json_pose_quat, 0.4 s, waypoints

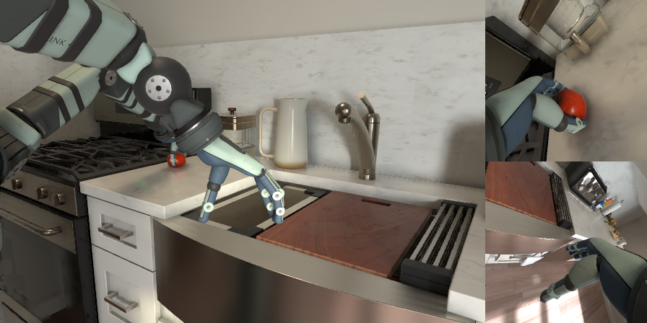R 516 -62 376, 0 0 -100, 100 0 0, 81, tips 13 -10 103, 18 89 104, 3 90 105, -11 90 102. L 409 751 285, 8 13 -99, -42 -90 -15, 60, tips 13 -5 105, 18 -77 105, 3 -78 105, -10 -78 102. Camera 449 -540 557, 14 97 -21, 99 -15 0
{"right": {"position": [0.516, -0.062, 0.376], "rotation": [0.000, -0.707, -0.707, 0.001], "gripper": 0.081, "thumb": [0.013, -0.010, 0.103], "index": [0.018, 0.089, 0.104], "middle": [0.003, 0.090, 0.105], "ring": [-0.011, 0.090, 0.102]}, "left": {"position": [0.409, 0.751, 0.285], "rotation": [0.070, -0.973, 0.218, -0.023], "gripper": 0.060, "thumb": [0.013, -0.005, 0.105], "index": [0.018, -0.077, 0.105], "middle": [0.003, -0.078, 0.105], "ring": [-0.010, -0.078, 0.102]}}

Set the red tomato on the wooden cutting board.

{"left": {"position": [0.410, 0.751, 0.285], "gripper": 0.043, "thumb": [0.014, -0.021, 0.103], "index": [0.017, -0.071, 0.105], "middle": [0.003, -0.074, 0.105], "ring": [-0.010, -0.073, 0.102]}}
